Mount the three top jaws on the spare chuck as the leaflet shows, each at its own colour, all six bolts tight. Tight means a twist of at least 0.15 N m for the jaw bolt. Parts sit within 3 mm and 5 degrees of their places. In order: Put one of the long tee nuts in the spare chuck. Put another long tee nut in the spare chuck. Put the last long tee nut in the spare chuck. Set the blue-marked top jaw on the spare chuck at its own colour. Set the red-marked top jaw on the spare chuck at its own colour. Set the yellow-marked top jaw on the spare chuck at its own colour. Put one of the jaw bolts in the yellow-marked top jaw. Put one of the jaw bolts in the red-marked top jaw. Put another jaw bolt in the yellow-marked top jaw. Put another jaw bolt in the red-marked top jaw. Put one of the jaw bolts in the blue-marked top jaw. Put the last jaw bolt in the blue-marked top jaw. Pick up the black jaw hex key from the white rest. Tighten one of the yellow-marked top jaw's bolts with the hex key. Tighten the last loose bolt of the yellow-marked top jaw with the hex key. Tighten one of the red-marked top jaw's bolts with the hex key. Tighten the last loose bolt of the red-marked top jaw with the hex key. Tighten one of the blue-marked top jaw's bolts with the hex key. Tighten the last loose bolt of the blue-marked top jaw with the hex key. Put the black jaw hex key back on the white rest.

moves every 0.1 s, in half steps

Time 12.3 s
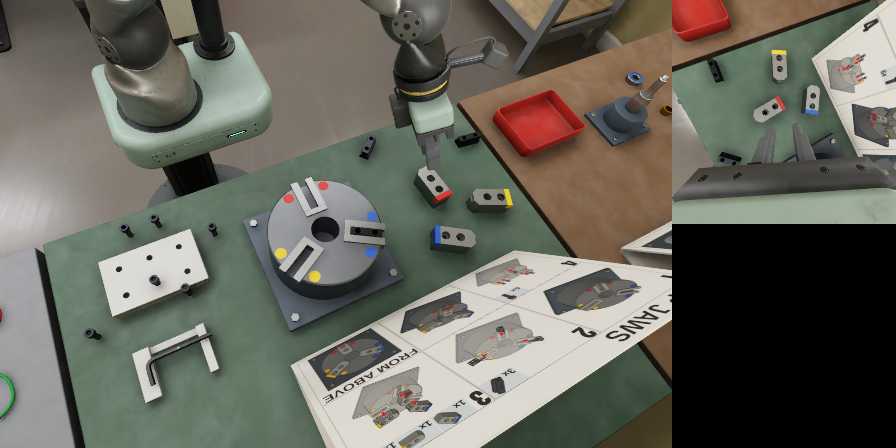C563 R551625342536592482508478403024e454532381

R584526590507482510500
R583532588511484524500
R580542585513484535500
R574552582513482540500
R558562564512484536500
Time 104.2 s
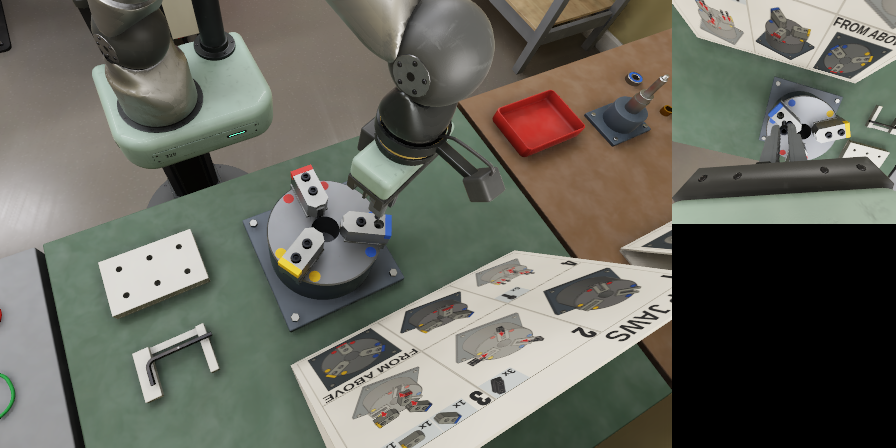C563 R525612311500600499432499426011e459536371

R508532501
R500520500
hold
hold
hold
R500502500
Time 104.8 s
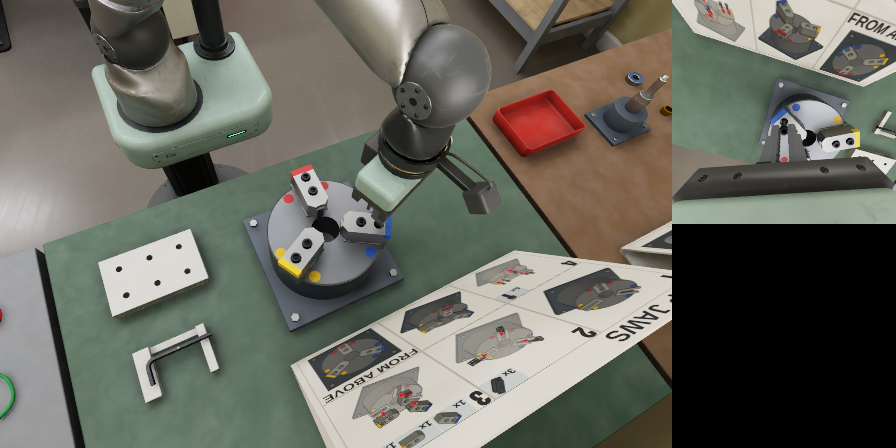C563 R526616311500600500433500426011e461537370

R500506500
R500510500
R500512500
R500512500
R500510500
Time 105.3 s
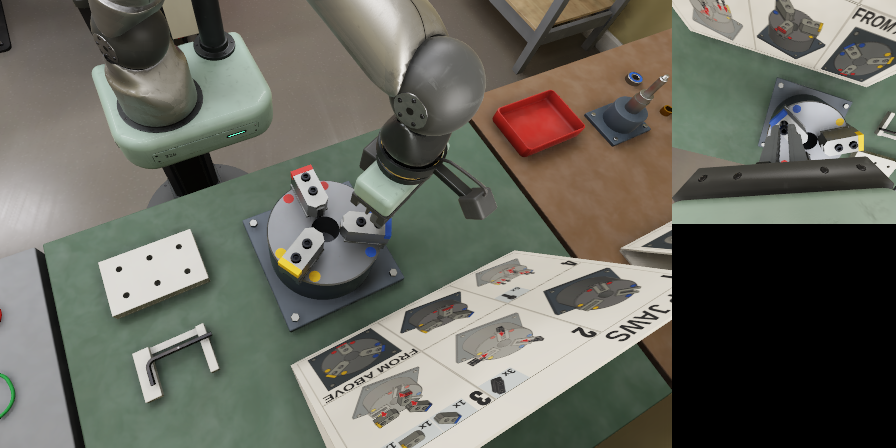C563 R526619311500600500433500426011e461537369

R500510500
R500512500
R498512501
R500510500
R500510500
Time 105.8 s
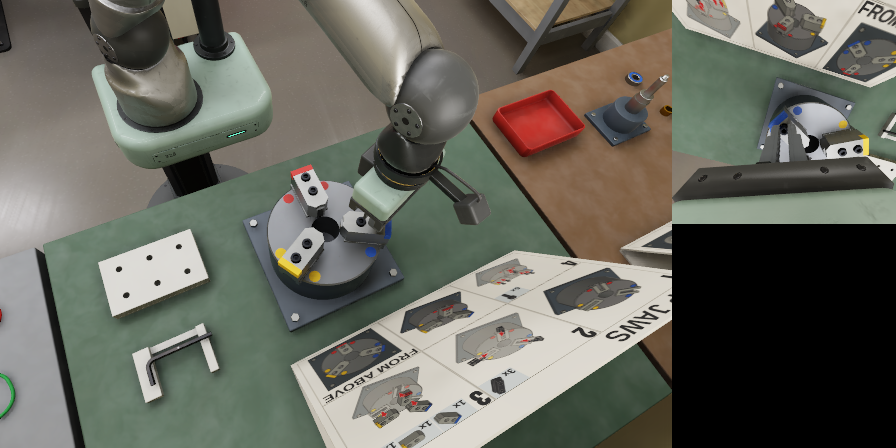C563 R526622311500600500433500426011e462537369

R500510500
R500508500
hold
hold
hold
